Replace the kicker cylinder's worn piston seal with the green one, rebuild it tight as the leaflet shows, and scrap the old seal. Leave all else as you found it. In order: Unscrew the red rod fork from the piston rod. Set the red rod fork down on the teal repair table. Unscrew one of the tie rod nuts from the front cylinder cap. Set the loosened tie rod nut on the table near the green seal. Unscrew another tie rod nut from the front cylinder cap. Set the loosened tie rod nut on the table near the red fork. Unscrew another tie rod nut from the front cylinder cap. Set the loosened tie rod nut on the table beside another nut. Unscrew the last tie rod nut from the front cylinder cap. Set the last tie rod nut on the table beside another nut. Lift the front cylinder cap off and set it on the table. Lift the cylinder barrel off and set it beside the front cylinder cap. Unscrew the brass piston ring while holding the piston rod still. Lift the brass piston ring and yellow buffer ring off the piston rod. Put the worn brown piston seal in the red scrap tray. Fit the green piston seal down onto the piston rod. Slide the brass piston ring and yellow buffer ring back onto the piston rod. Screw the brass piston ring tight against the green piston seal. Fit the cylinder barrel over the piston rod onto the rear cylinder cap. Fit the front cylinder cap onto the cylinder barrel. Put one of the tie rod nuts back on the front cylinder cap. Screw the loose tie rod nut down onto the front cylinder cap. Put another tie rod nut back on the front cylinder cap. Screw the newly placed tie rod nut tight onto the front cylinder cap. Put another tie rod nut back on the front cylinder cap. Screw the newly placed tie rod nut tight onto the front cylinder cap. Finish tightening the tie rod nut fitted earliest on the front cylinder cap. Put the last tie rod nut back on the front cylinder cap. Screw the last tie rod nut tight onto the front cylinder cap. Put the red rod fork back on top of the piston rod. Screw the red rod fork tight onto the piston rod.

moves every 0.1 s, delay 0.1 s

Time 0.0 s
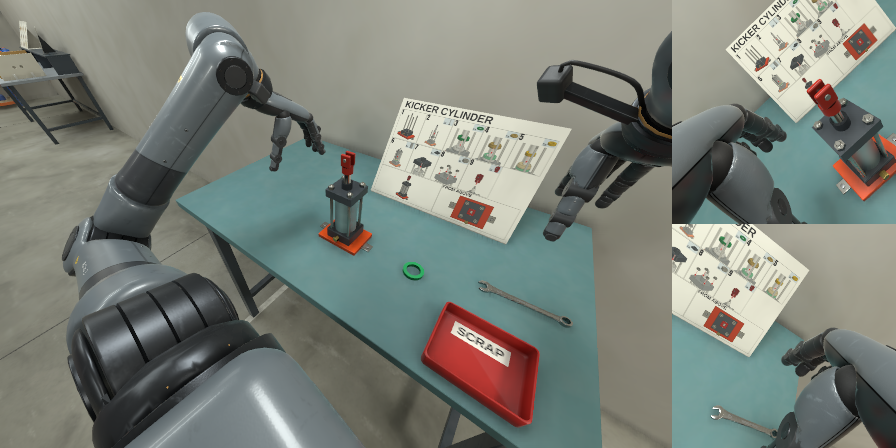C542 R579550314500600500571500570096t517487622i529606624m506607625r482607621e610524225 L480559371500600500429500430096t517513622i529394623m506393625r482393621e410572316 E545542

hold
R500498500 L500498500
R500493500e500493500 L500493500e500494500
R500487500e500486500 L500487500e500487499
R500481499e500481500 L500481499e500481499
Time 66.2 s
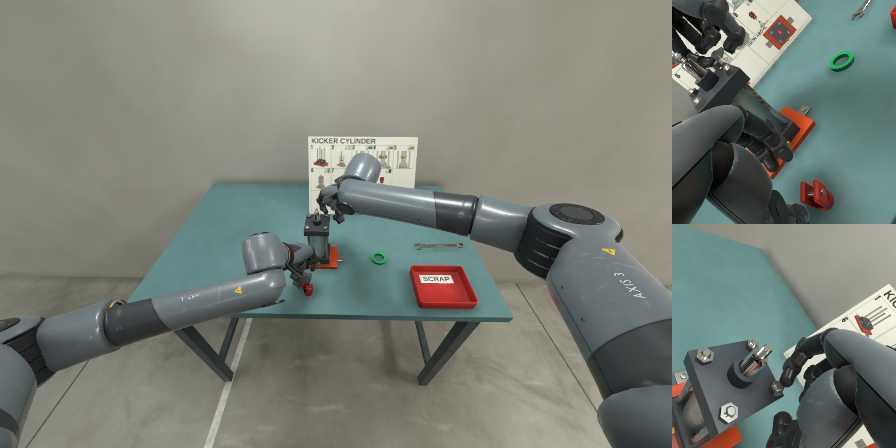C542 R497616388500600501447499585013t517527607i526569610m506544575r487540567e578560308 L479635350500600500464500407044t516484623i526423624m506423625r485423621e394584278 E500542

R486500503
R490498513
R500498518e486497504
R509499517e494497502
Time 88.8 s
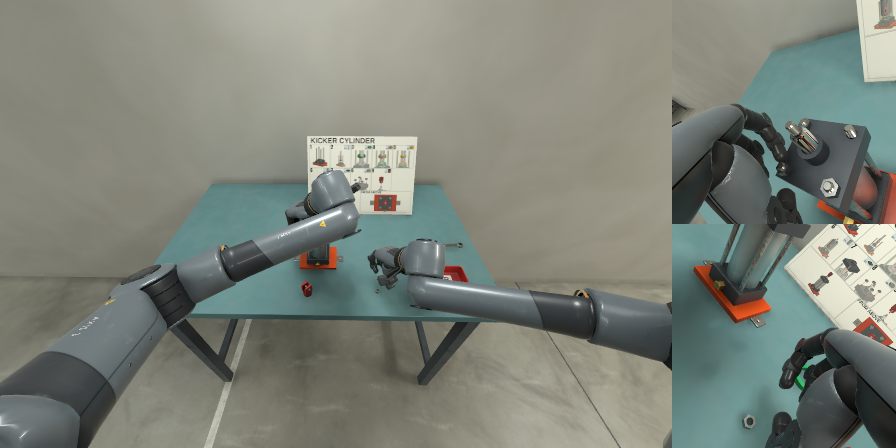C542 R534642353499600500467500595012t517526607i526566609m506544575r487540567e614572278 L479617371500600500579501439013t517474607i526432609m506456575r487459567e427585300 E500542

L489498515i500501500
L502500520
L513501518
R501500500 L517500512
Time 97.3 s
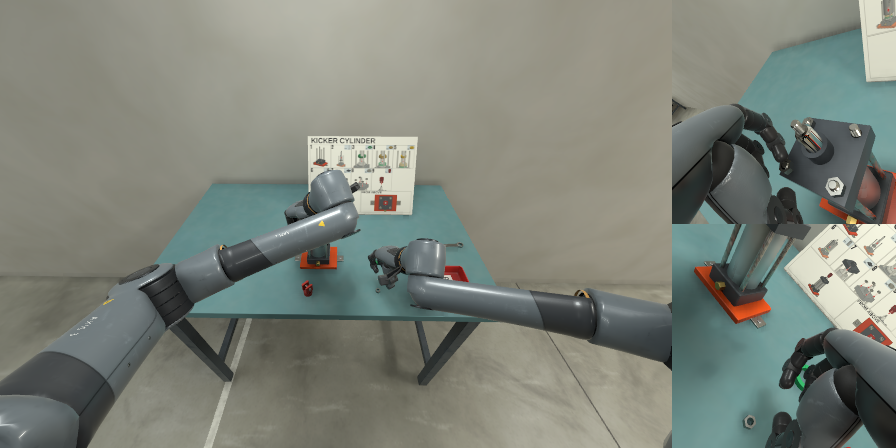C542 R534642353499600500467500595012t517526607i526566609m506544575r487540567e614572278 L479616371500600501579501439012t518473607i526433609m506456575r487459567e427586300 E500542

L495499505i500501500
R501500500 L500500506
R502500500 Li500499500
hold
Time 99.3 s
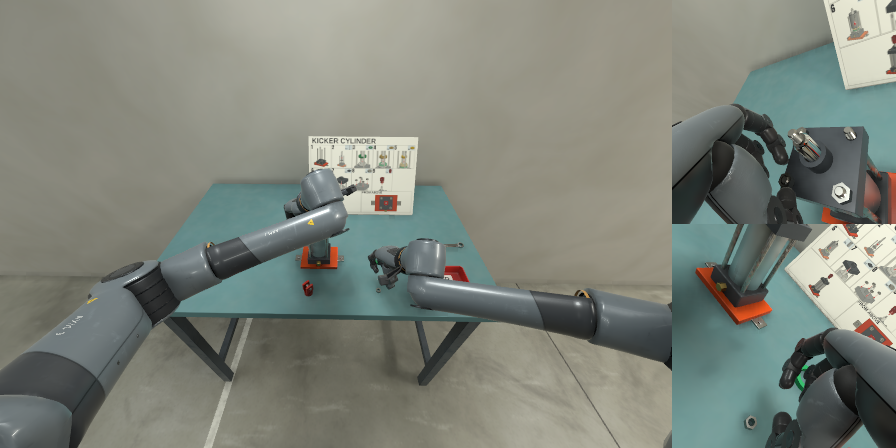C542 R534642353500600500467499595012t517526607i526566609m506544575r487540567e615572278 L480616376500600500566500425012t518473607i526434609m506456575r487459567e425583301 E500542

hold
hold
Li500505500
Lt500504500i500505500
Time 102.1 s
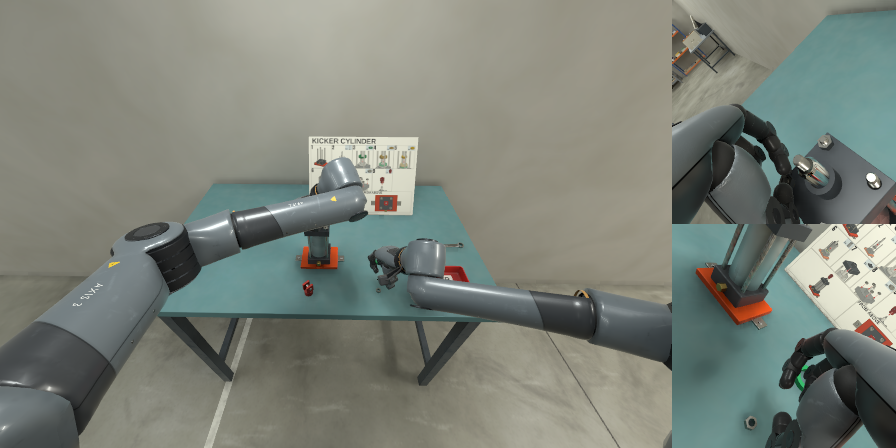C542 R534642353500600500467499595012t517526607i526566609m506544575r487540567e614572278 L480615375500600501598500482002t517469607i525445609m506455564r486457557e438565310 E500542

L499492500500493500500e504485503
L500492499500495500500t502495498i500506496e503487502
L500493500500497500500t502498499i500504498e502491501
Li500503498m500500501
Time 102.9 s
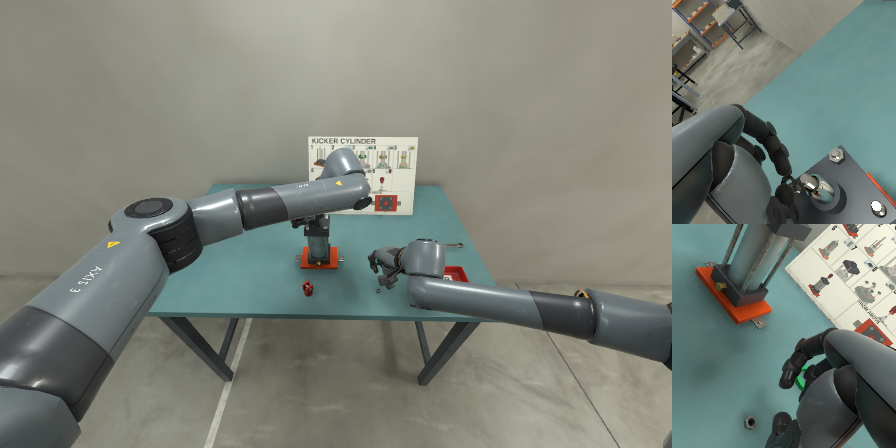C542 R534642353500600500467500595012t517526607i526566609m506544575r487540567e614572278 L480613375500600500600500493002t518470608i525446608m506456565r486457557e439559311 E500542

L495491497e492491500
L485491494500502500500e480483499
L473497489500506500500e465479495
L467505486499513499500e455477490
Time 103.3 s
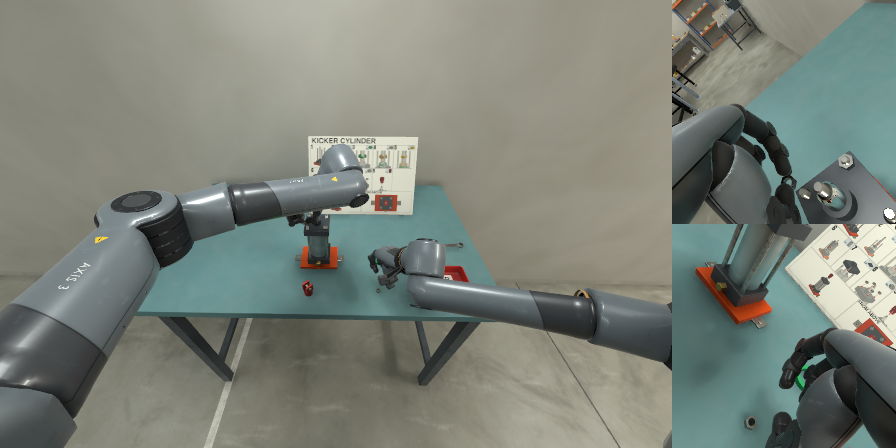C542 R534642353499600500467499595012t517526607i526566609m506544575r487540567e614572278 L475610373499600501600501491002t518470608i525446608m506456566r487458559e430553310 E500542

L469510486499521499500t501497499i500504498m500500499r500499499e455482486
L476514487499526500500t501496498i500505497e458493484
L483515489499528500500t501495498m500499498r500499498e464496483
R499499501500502500500 L487517491499528500500t501494497i500506496
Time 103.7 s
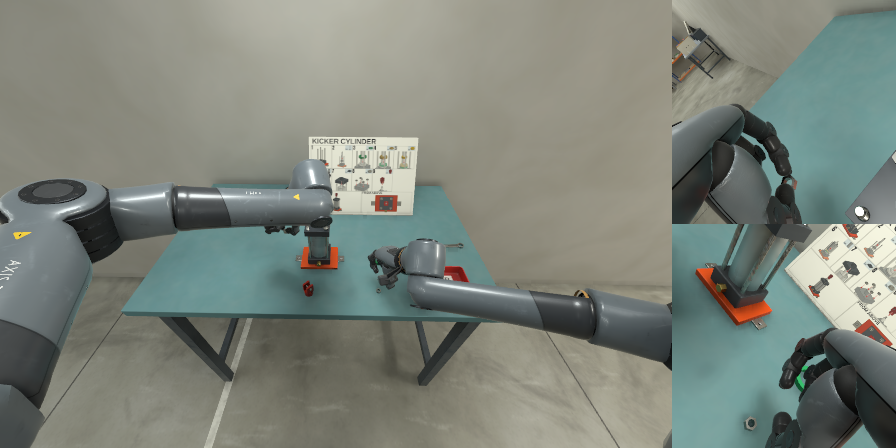C542 R534642353500600500467499595012t517526607i526566609m506544575r487540567e614573278 L464615368500600500591500460002t518470608i525446608m506456565r486457558e413549304 E500542

R496494503500506500500 L490516493500528500500t501493497
R491488506500512500500 L492516493500527500500
R487482508500518500500 L493516494500528500500t501491496i499508496
R484477511500523499500 L494516495500528500500
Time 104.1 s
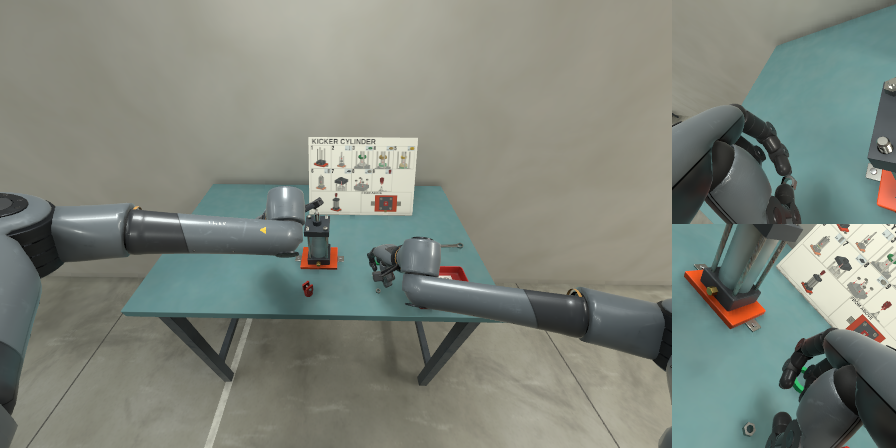C542 R532639355499600500480500598012t517526607i526566609m506544575r487540567e611575282 L459622365499600500567500426003t517470608i525446608m506455564r486457557e401549296 E500542

R482475513500527499500e474506527 L494515495500527499500
R480472514500529500500 L494516494500527499500
R479471515500530499500 L494517495500528499500
R479470514500530499500 L494518495500528500500
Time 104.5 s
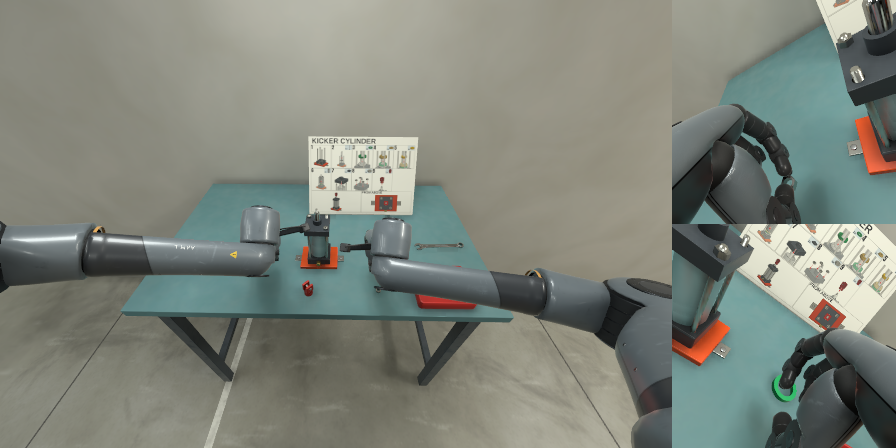C542 R524627360499600501520500598012t517526607i526566609m506544575r487540567e597577293 L457628363499600500531500405003t517470608i525446609m506455564r486457557e393550288 E500542

R479471514500530499500 L494519495500528500500
R477472516500530500500e450495527 L494522495500527499500
R473473518500530500500e443491526 L494525495500526499500
R467478519500527499500e438488522 L494530496500524499500
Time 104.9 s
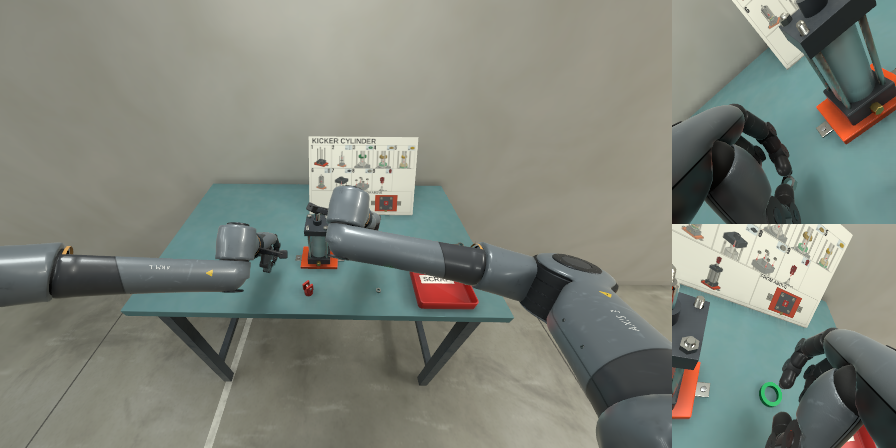C542 R514615367499600501561500579012t517526607i526566609m506544575r487540567e576576305 L454637361499600500490500400003t517470608i525446609m506455564r486457557e388551283 E500542

R462486519499521499500 L495533498500520499500
R465494517500513500500 L497532498500513499500
R474500512501506500500 L499524499500506499500
R486502506501502500500 L500514499500502500500t501492497i499508496
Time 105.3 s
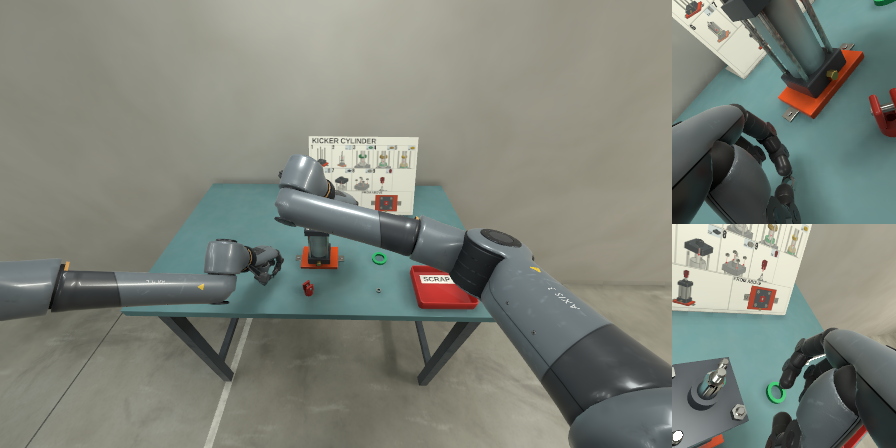C542 R500610374500600500580500560012t517526607i526566609m506544575r487540567e554571309 L453651359500600500465500406003t517470608i525446609m506455564r486457557e389557282 E500542

R495501502 L501505500t501495498i500505497
Lt501496499m500500501
Lm500501501r500501501
Lm500501502
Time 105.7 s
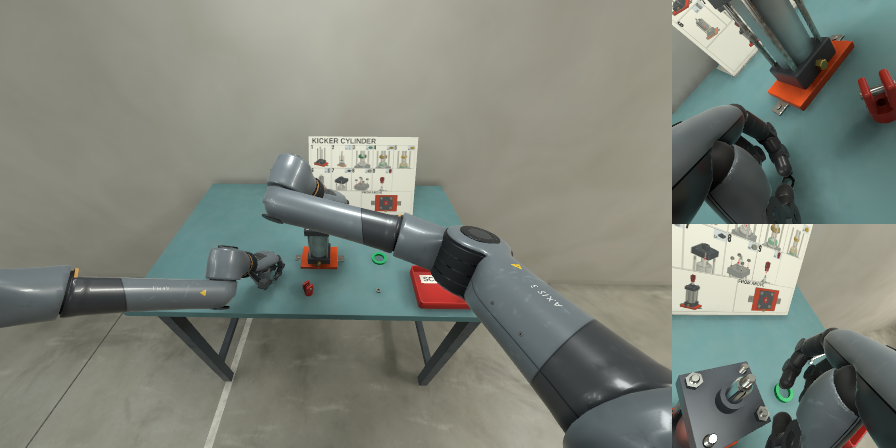C542 R497610375500600500581500559012t517526607i526566609m506544575r487540567e552571309 L453653359500600500464500407003t517470608i524447609m506455564r486457557e389558283 E500542

R498503501 L500503500t501495498i500504498r500501502
R496510503 L500509500
R494514504e492499500 L500511500
R493515505e492495501 L500509500
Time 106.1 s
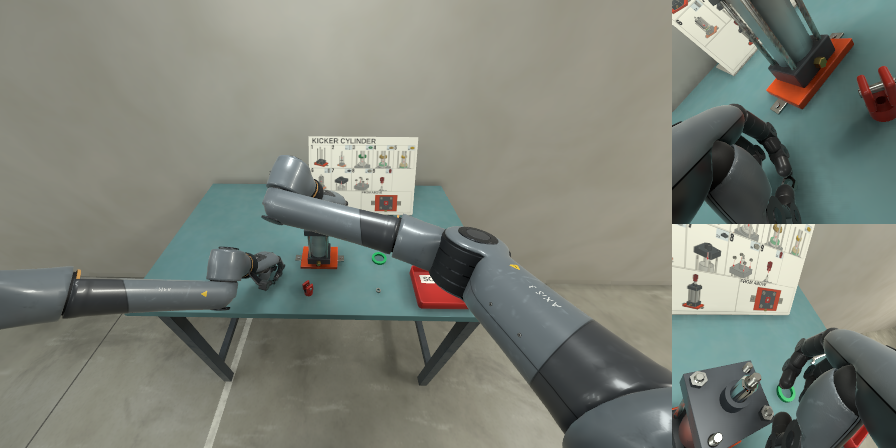C542 R496613376500600500581500559012t517526607i526566609m506544575r487540567e550571309 L453656360500600500465500406002t517470608i524447609m506456566r487458558e389560283 E500542

R495512503e496494501 L500506500
R498509501e499495501 Li499505497
R500505501e501496501 Lt501494498m500500499r500499499
Lt501493498i499507497
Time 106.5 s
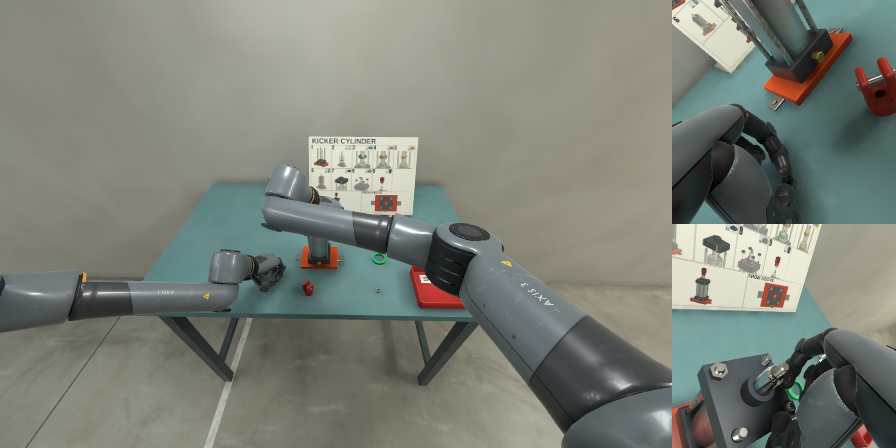C541 R494618378500600501581500559012t517526607i526566609m506544575r487540567e548569310 L453657360500600501464501407002t517470607i525447609m506456566r487458559e390561284 E500542

Li499507496m500499498r500499498
Lt502492497i500508495
Lt502491497
R501501498 Lt501495499i500504498
R504499494 L500503499t500500501i500501500m500501501r500500501
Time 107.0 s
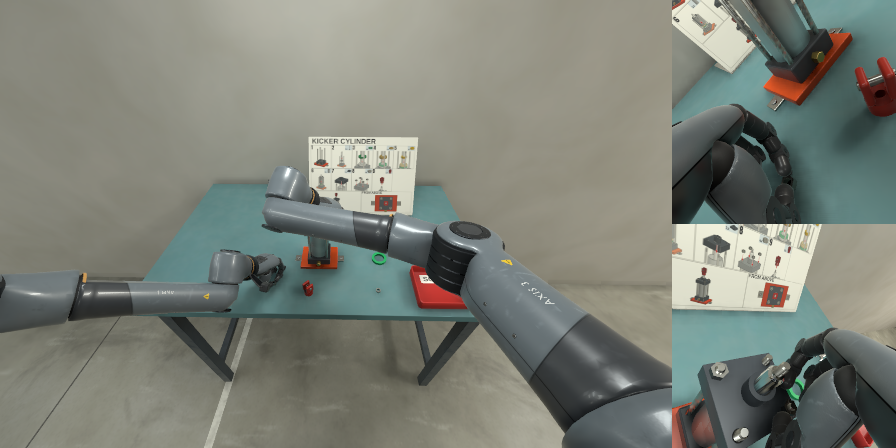C541 R494618377500600501581500559012t517527607i526566609m506544575r487540567e549569310 L453657360500600501464501407003t517470607i525447609m506455564r486457557e390561283 E500542

R506498490 L500501499t500501500i500499500
R505499485 L499500499t500502500i500498500
R501500488 L499496499t500503500i500497500e499493500
R496500497 L500489499t500504500i500497500
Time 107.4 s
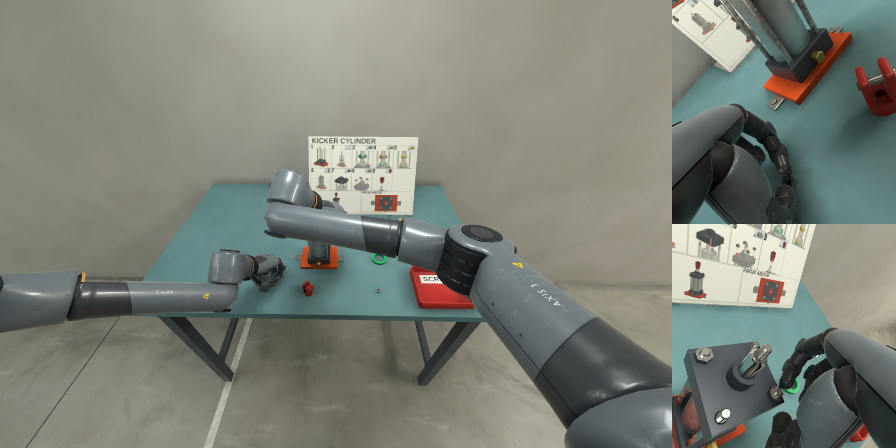C542 R496617372500600501581500559012t517527607i526566609m506544575r487540567e554571309 L453656359500600500464500407005t517472607i525445609m506456565r486457558e389560283 E500542

R492499504 L500480500t500507500i501489500m500500504r500502504
R490499505 L500472500t500503500m500500506r500501505
R489500504 L500470500t500499500m500501507r500501505
R487501502e487492501 L499475500m500500506r500501505
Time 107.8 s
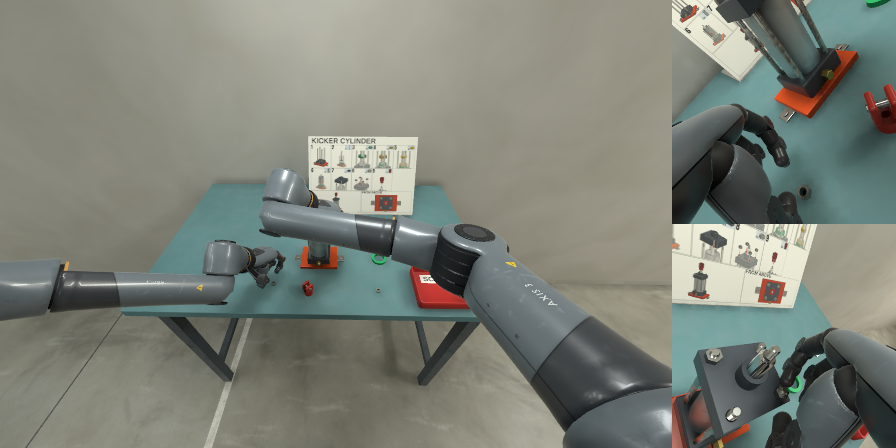C542 R493617374500600500581500559013t517527607i526569610m506544575r487540567e549570309 L453645359500600500464500407014t517476608i526434609m506456570r487458562e388552282 E500542

R492500504i500496499e491487503 L499484500m500500504r500501504
R500500510e496489502 L499493500t500499500r500501503
R509500514i500496499 Lm500500501
R513500512i500499500 L500500500m500500501
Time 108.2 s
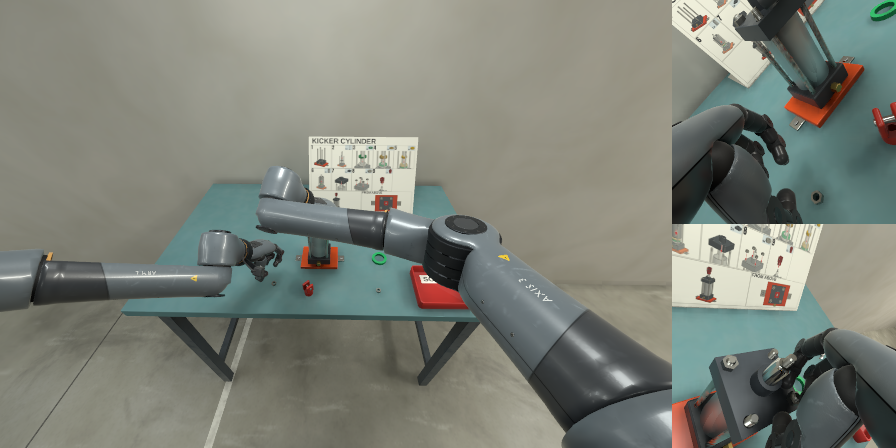C542 R493617378500600500581500559012t517527607i526565609m506544575r487540567e547566310 L453641359500600500464500407012t517474608i526434609m506456574r487460566e388549281 E500542

R514500506i500501500 L502500500
R512500498
R510499494
R512500494
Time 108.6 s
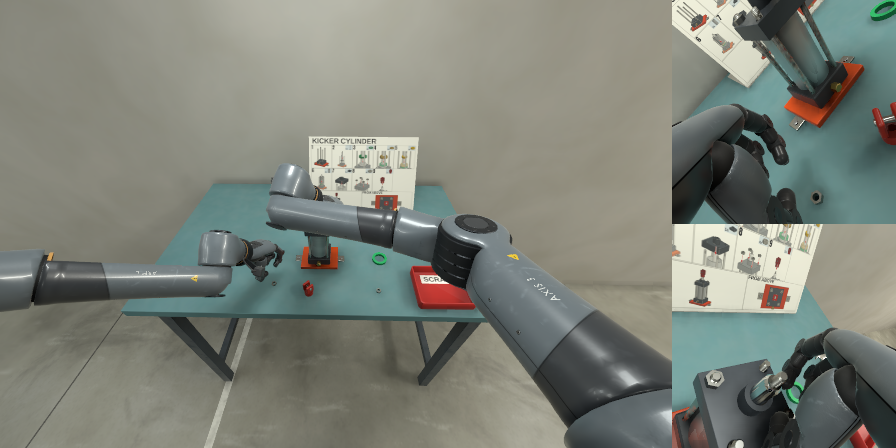C542 R497617378500600501580500559013t519525608i526566609m506544575r487540567e552566310 L453641359500600500464500407012t517474608i526434609m506456575r487460566e388549281 E500542

R514500496t497502499
R515501498
R512503497 L502500501
R501502490
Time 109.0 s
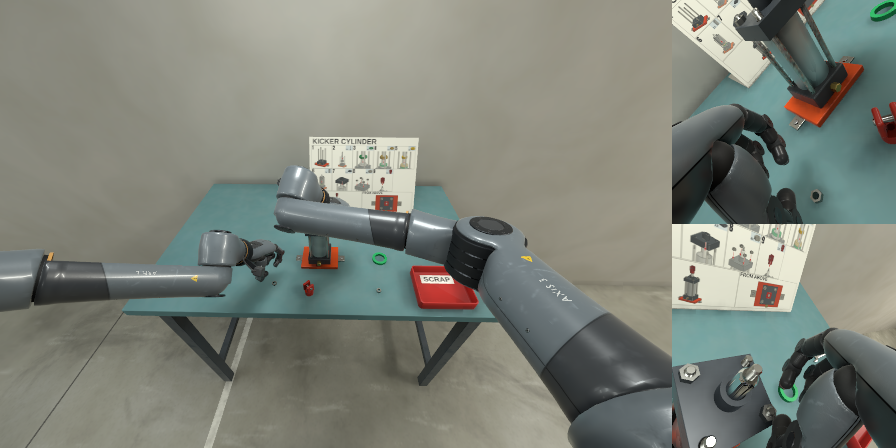C542 R501617376500600501581500559012t516526607i526566609m506544575r487540567e557568310 L453641359500600500464500407012t517474608i526434609m506456575r487460566e387549281 E500542

R490500486t501500500
R485499487 L498500499
R485499493
R488500502 L498500500
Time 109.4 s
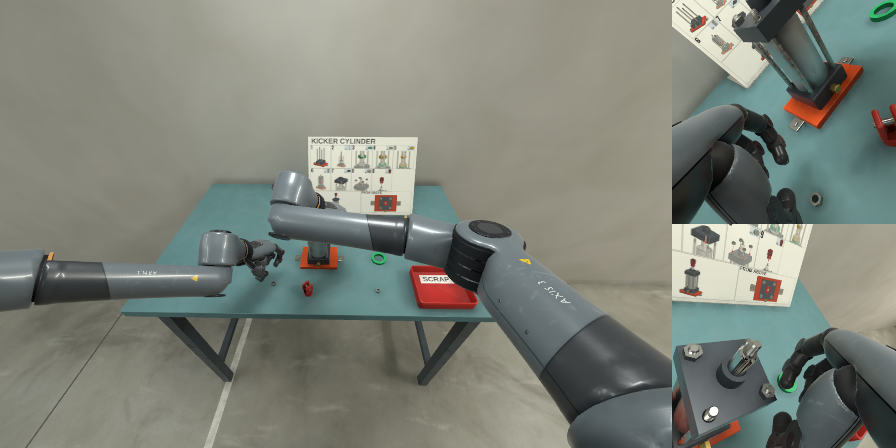C541 R496617371500600501581500559012t517527607i526566609m506544575r487540567e555569310 L453641360500600500464500407012t517474608i526434609m506456575r487460566e388549281 E500542

R491500506e488494501 L500500500
R491500506
R489500503
R488500502e487494501
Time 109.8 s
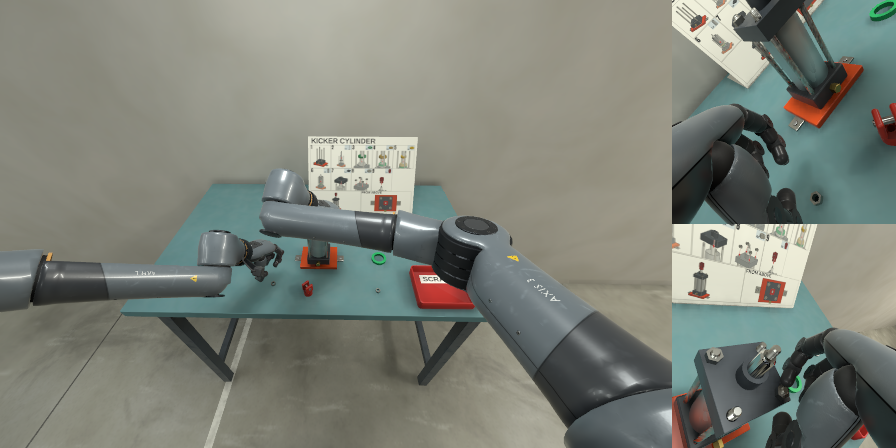C542 R492617374500600501581500559013t517527607i526569609m506544575r487540567e549567310 L453641359500600500464500407012t517474608i526434609m506456575r487460566e387549281 E500542

R492501505i500496499e492490501
R501500511e496490502
R509499513
R514499511i500500501
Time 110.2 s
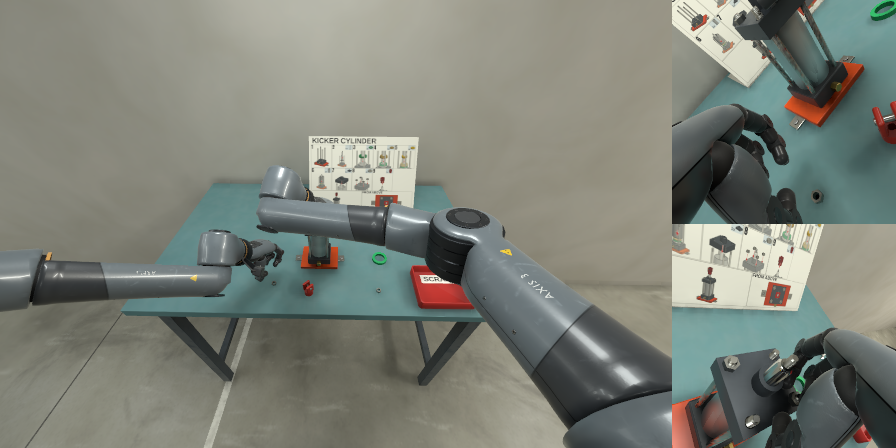C542 R492617378500600500581500559012t517526607i526565609m506544575r487540567e548563311 L453641359500600500464500407012t517474608i526434609m506456575r487460566e388549281 E500542

R515500505i500501500 L502499501
R512500498i500501500
R509500495 L500500500
R511500494
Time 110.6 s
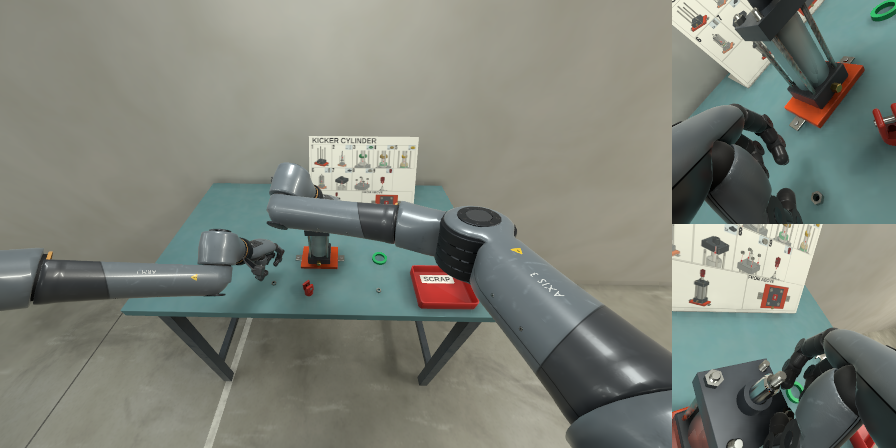C542 R497617378500600501580500559013t519525608i526566609m506544575r487540567e552563311 L453641359500600500464500407012t517474608i526434609m506456575r487460566e388549281 E500542

R514500496t498502499
R515501498
R512502496 L502500501
R501502490t500503498
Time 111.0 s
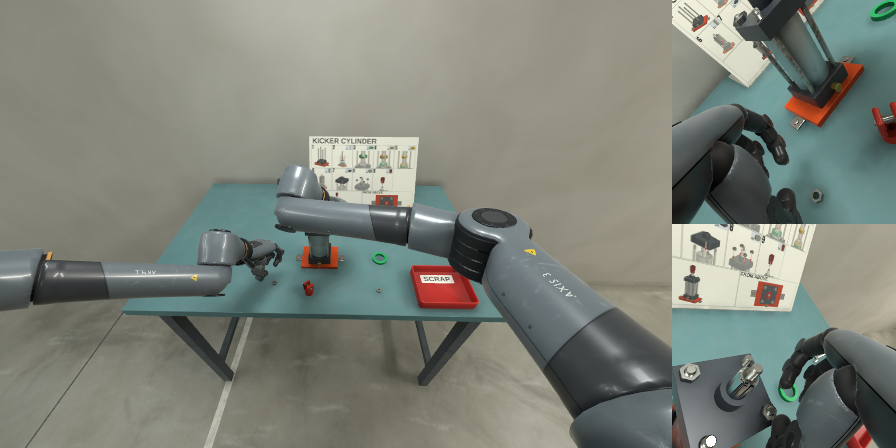C542 R501617376500600501581500559012t517526608i526566609m506544575r487540567e557564311 L453641360500600500464500407012t517474608i526434609m506456575r487460566e387549281 E500542

R493501488t500501499 L500500500
R494499492t501500500
R497499497 L498500499
R499500500t500499501 L499500500
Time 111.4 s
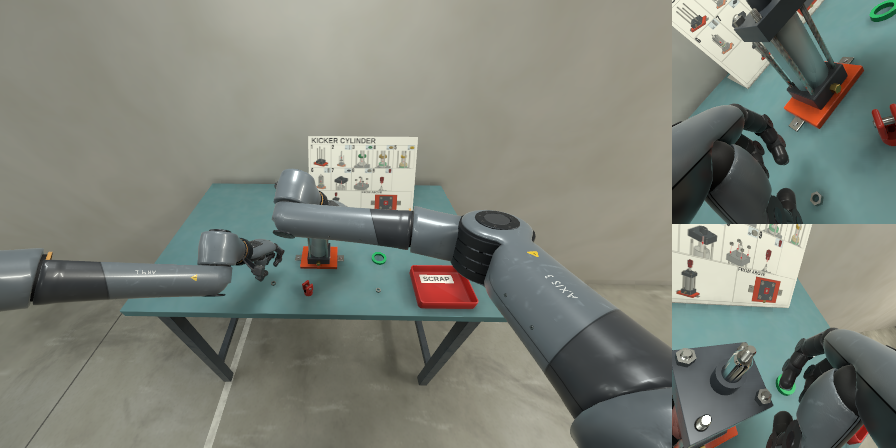C541 R499617373500600501581500559011t517527607i526566609m506544575r487540567e558565311 L453641360500600500464500407012t517474608i526434609m506456575r487460566e388549281 E500542

hold
hold
hold
hold
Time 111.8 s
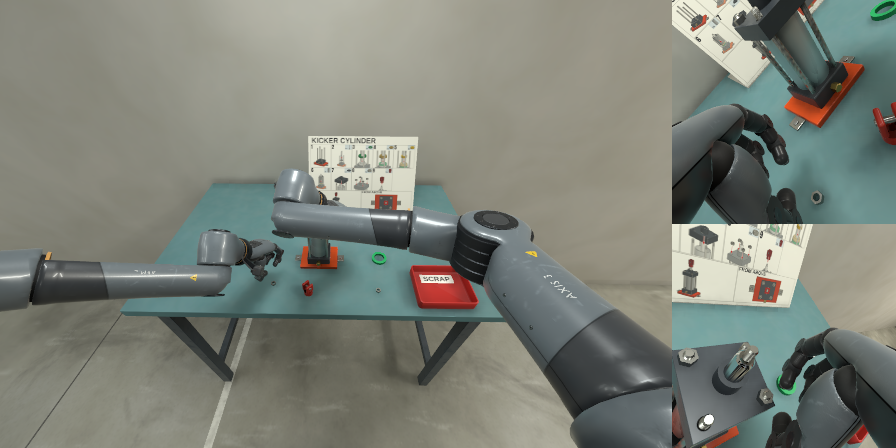C542 R499617373500600501581500559012t517527608i526566609m506544575r487540567e557565311 L453641359500600500464500407012t517474608i526434609m506456575r487460566e387549281 E500542

hold
R501500500 L501499500
L502499500
R501500500
hold
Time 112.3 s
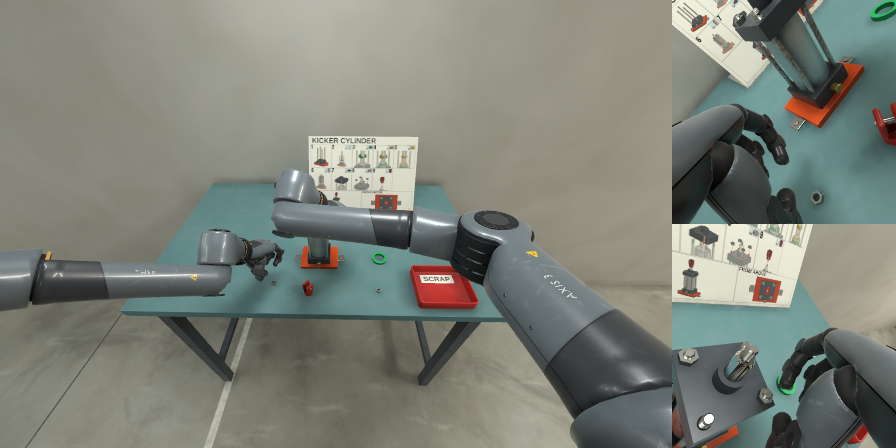C542 R499617373500600501581500559012t517527608i526566609m506544575r487540567e557565311 L453641359500600500464500407012t517474608i526434609m506456575r487460566e387549281 E500542

hold
R494499505
R488499511
R489499516e481492500
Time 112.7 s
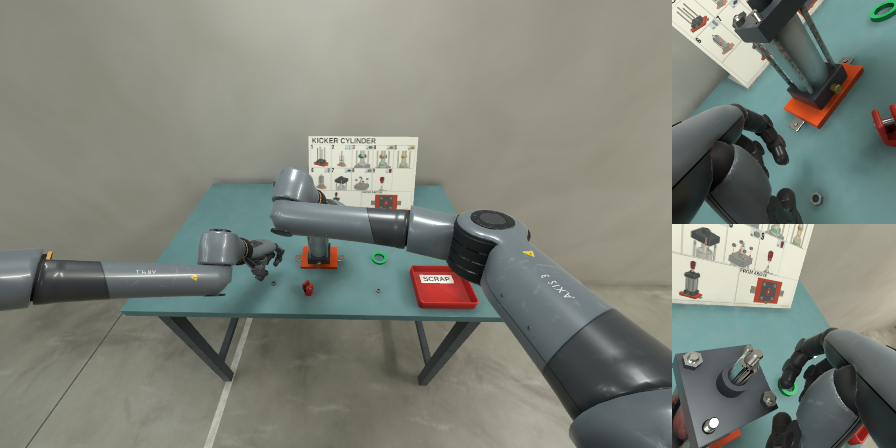C542 R496617375500600500581500559012t517527608i526566609m506544575r487540567e553564311 L453641359500600500464500407012t517474608i526434609m506456575r487460566e387549281 E500542

R496499517
R506499506
R514499493
R516500487
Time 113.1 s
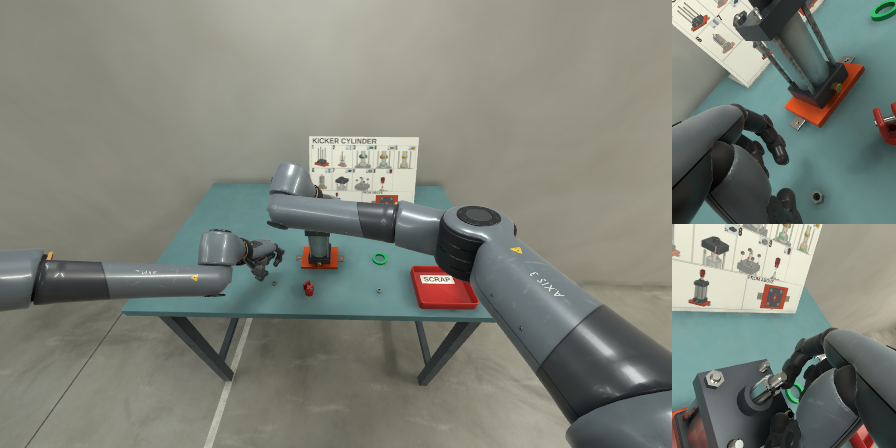C542 R498617377500600500580500559014t518525609i526566609m506544575r487540567e554563311 L453641359500600500464500407012t517474608i526434609m506456575r487460566e388549281 E500542

R512500486t499502498
R500502486
R486501488
R480501497
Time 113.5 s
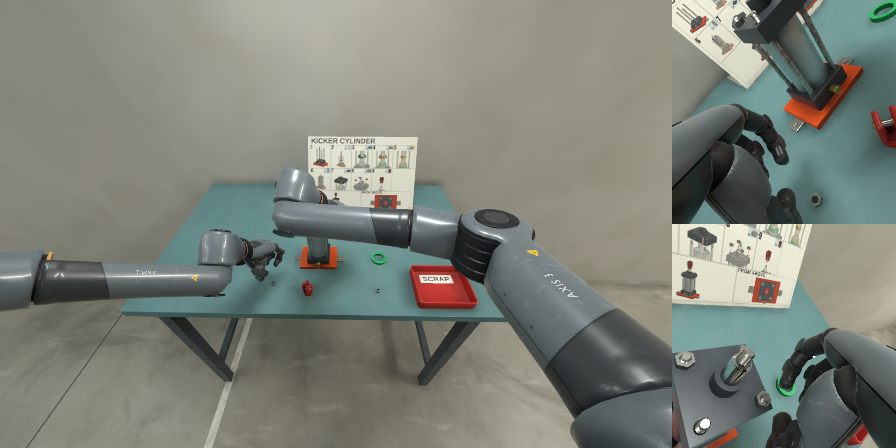C542 R497617372499600501581500559012t517527607i526566609m506544575r487540567e556565311 L453641359500600500464500407012t517474608i526434609m506456575r487460566e387549281 E500542

R481500507t500500501
R486500513 L499500500
R491500514
R503500514i500498500
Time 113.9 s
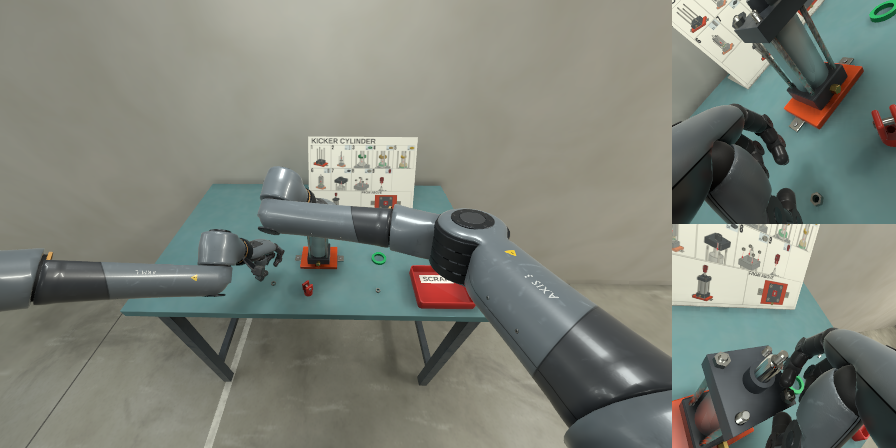C542 R491617376500600500581500559012t517527608i526567609m506544575r487540567e547564310 L453641359500600500464500407012t517474608i526434609m506456575r487460566e387549281 E500542

R514498512
R519498502
R520499492e525499502 L502499500
R517500487
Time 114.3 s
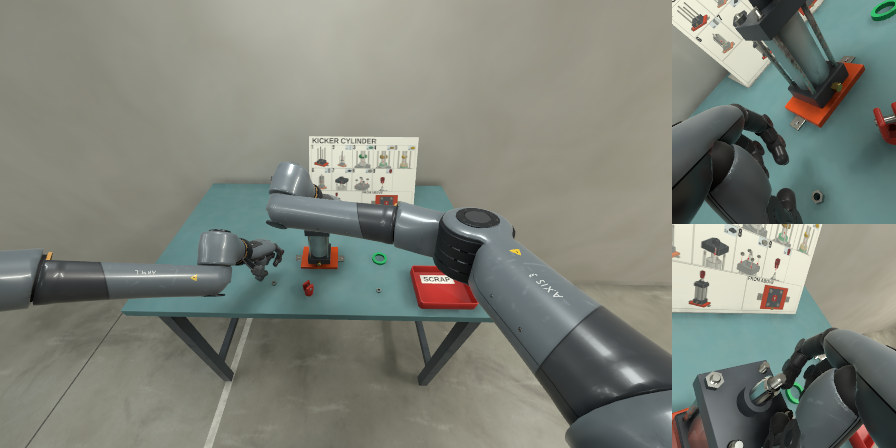C542 R497616377500600501580500559015t519524609i526566609m506544575r487540567e553563311 L453641359500600500464500407012t517474608i526434609m506456575r487460566e388549281 E500542

R511501486
R498503486t499503499
R486502488t500501499
R480501497
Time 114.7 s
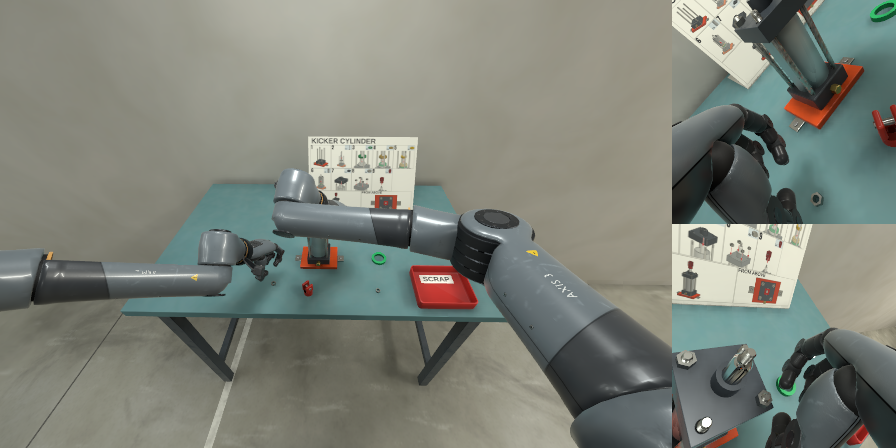C542 R497617372499600501581500559012t517527608i526566609m506544575r487540567e555565311 L453641359500600500464500407012t517474608i526434609m506456575r487460566e387549281 E500542

R481499507 L499500499
R486499513
R491500514 L500500500
R503500514i500498499
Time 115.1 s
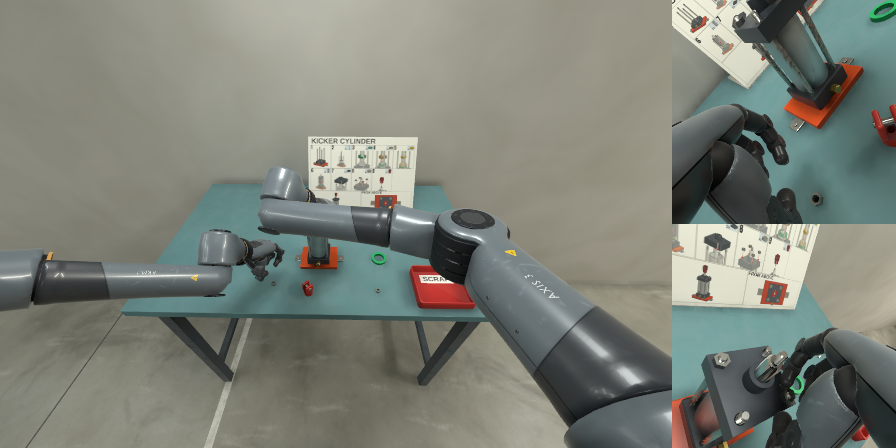C542 R491617376500600500581500559012t517527607i526566609m506544575r487540567e547564310 L453641359500600500464500407012t517474608i526434609m506456575r487460566e387549281 E500542

R514498512
R519498502
R520499492e525499502 L502500500
R517501487t498501500
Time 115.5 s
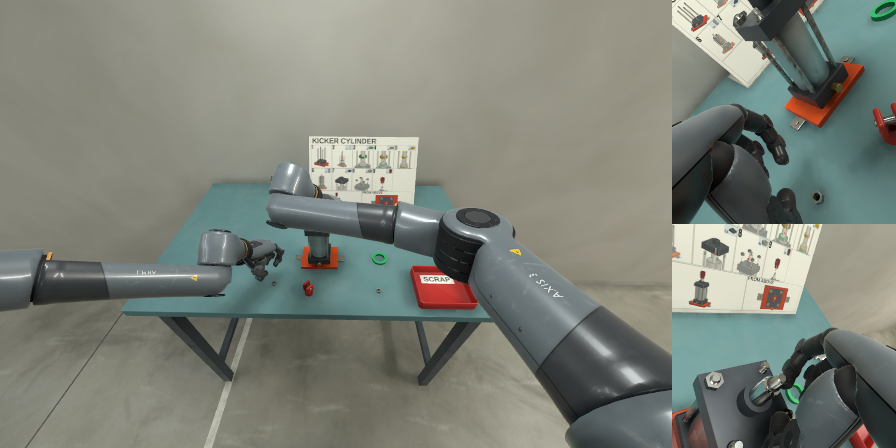C542 R497616377500600501580500560014t519525608i526566609m506544575r487540567e553563311 L453641359500600500464500407012t517474608i526434609m506456575r487460566e388549281 E500542

R512501486
R499502486t498502499
R486502488t500501500
R480501497
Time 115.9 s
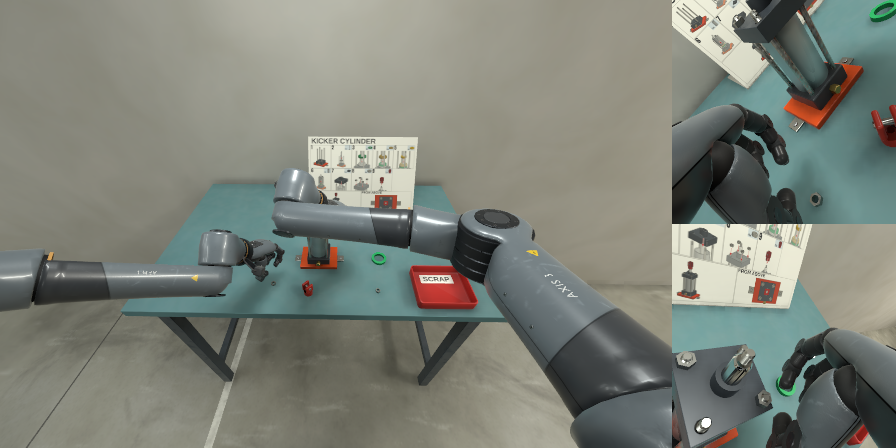C542 R497617372499600501581500559012t517527607i526566609m506544575r487540567e555565311 L453641359500600500464500407012t517474608i526434609m506456575r487460566e387549281 E500542

R481500507t501500500
R486499513 L499499499
R491500514
R502500514 L499500500
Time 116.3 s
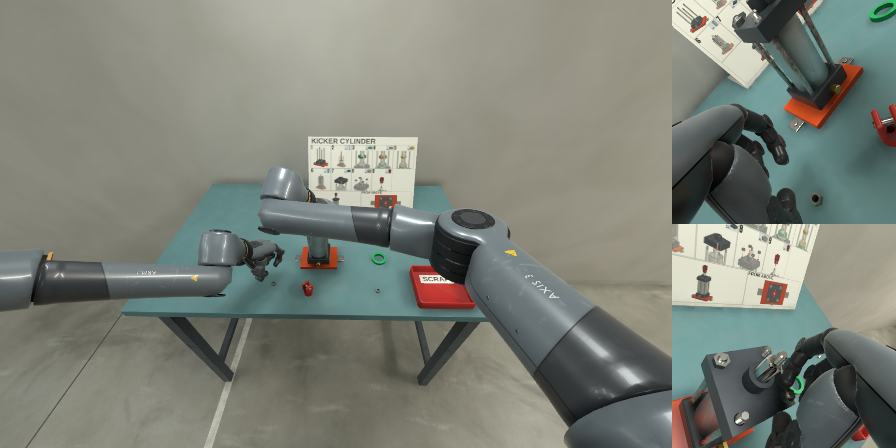C542 R491617376500600500581500559012t517527607i526566609m506544575r487540567e547564310 L453641359500600500464500407012t517474608i526434609m506456575r487460566e387549281 E500542

R514498512
R520498502
R520500492e525499502
R517501487 L502500500
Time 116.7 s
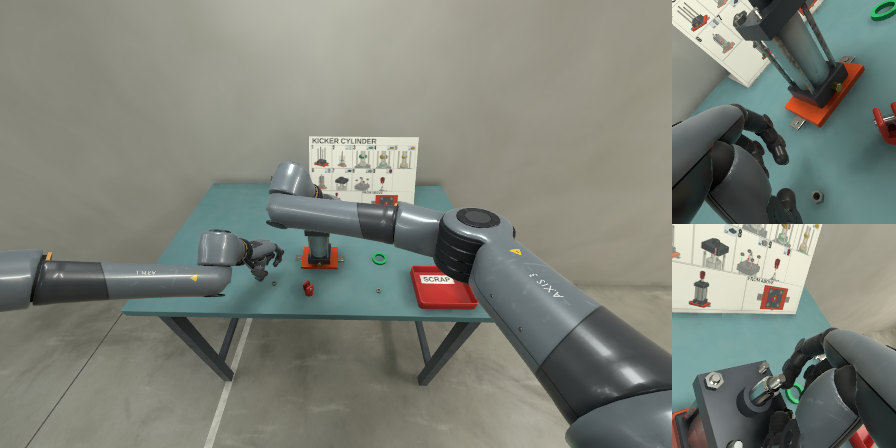C542 R497616377499600501580500560014t520525609i526566609m506544575r487540567e553563311 L453641359500600500464500407012t517474608i526434609m506456575r487460566e388549281 E500542

R513501487t497502499
R505502490t498502499
R497501495t499501500 L501500501
R494500497 L499500500
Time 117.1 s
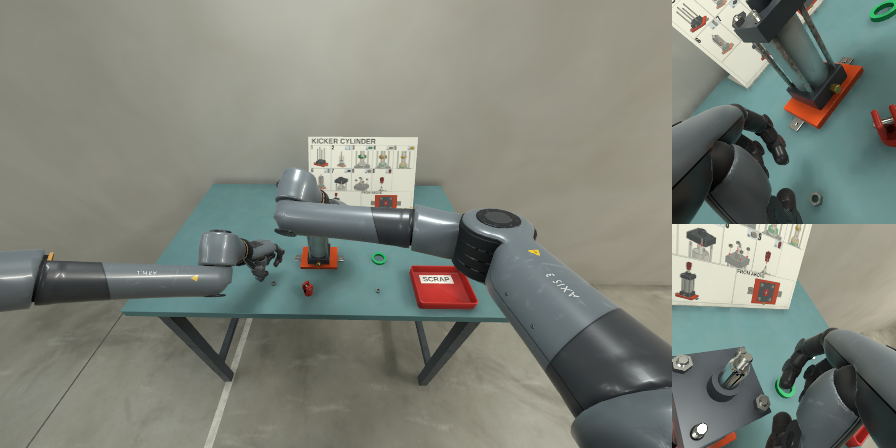C542 R499617373499600501581500559011t517527607i526566609m506544575r487540567e557564311 L453641359500600500464500407012t517474608i526434609m506456575r487460566e387549281 E500542

hold
R499499499t501500500 L499499499
R500500500
hold
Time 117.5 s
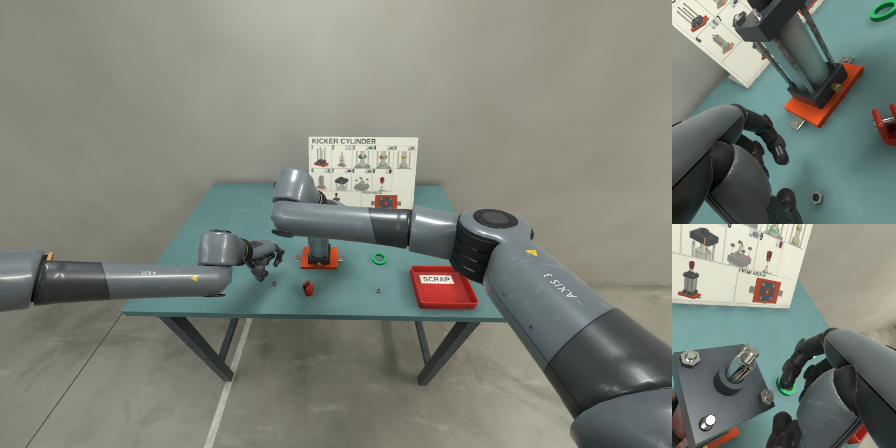C542 R498617373500600501581500559011t517527608i526566609m506544575r487540567e556564311 L453641359500600500464500407012t517474608i526434609m506456575r487460566e387549281 E500542

hold
R495500496
R490501493
R486501500
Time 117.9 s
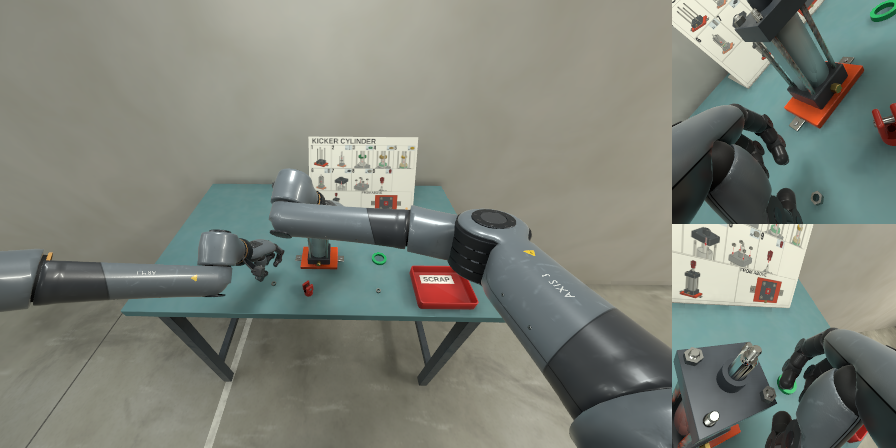C542 R496617371500600501581500559011t518527608i526566609m506544575r487540567e555565311 L453641359500600500464500407012t517474608i526434609m506456575r487460566e387549281 E500542

R485500509 L501500500
R487499514
R491500514
R502500513 L498500500
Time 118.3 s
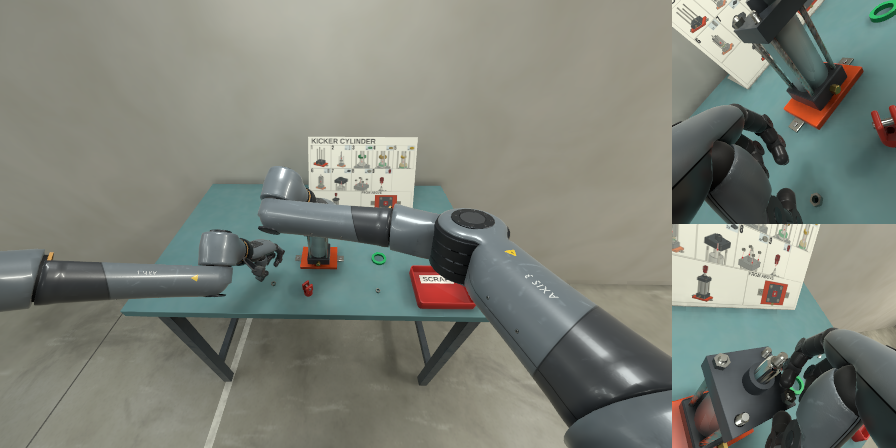C542 R492617376500600500581500559011t518527608i526566609m506544575r487540567e547564310 L453641359500600500464500407012t517474608i526434609m506456575r487460566e388549281 E500542

R514498511
R520498502 L502499500
R520499492 L502500500
R516501486e523501501
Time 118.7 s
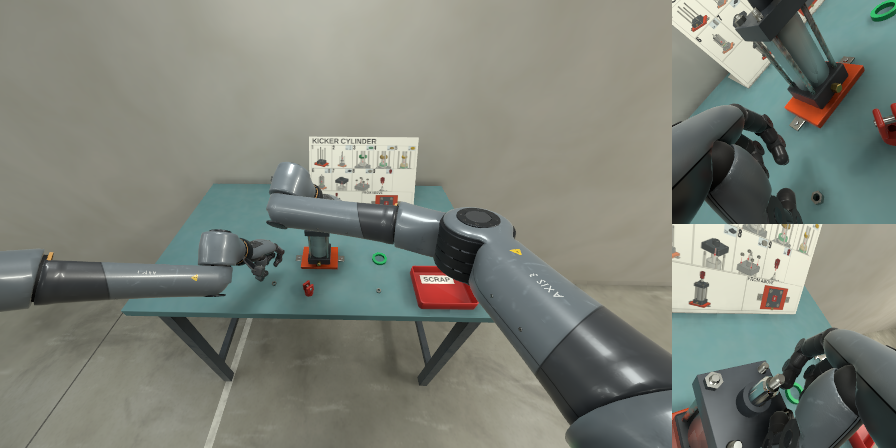C542 R497616377499600501580500560014t520525609i526566609m506544575r487540567e553564311 L453641359500600500464500407012t517474608i526434609m506456575r487460566e388549281 E500542

R512501485t496502498e519500500
R500502487 L502499500
R487502489t499500500
R480501498
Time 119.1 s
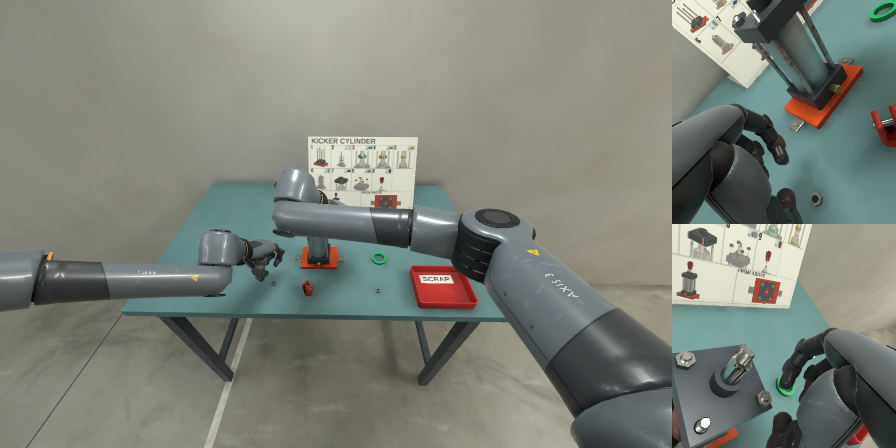C542 R497617372499600501581500559012t517527607i526566609m506544575r487540567e555564311 L453641359500600500464500407012t517474608i526434609m506456575r487460566e387549281 E500542

R480500508
R486499513t501500500 L499500499
R491500514 L499500500
R503499514 L499500500
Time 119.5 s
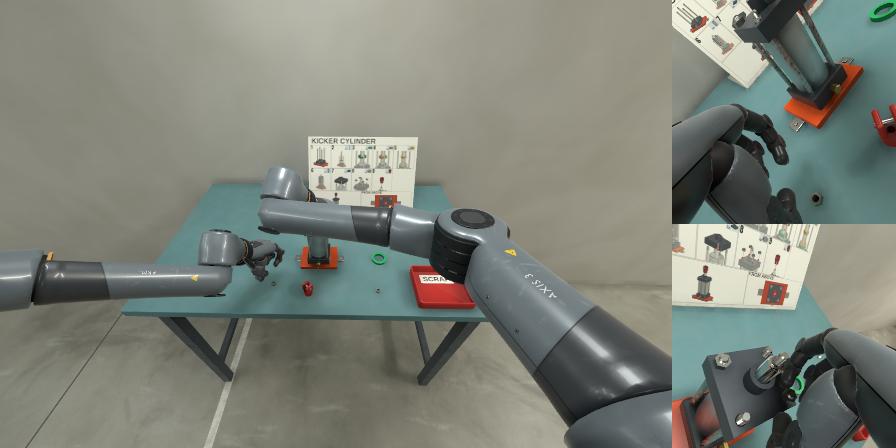C542 R491617376500600500581500559012t517526608i526566609m506544575r487540567e547563310 L453641359500600500464500407012t517474608i526434609m506456575r487460566e387549281 E500542

R514498511
R519499501
R519500491
R516500486t498501500e523500501 L502500500
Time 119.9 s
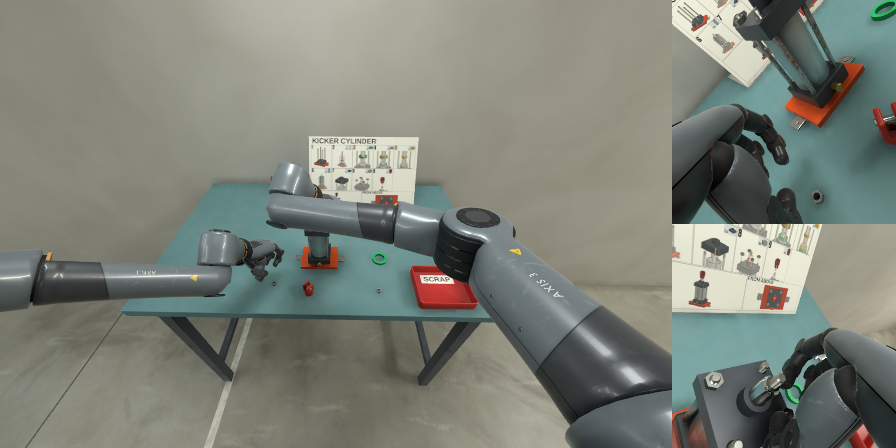C542 R497616377500600501580500560014t520525608i526566609m506544575r487540567e553564311 L453641359500600500464500407012t517474608i526434609m506456575r487460566e388549281 E500542

R512501486t497502499
R499502487
R486502489
R480501498
